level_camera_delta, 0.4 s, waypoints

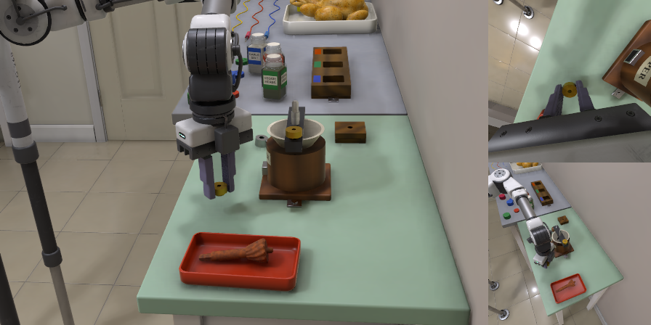R -63 467 858, 0 100 0, 82 0 57, 26. Camera 512, -2 44 90, 100 5 0

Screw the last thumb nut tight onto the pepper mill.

R533426534500406500476
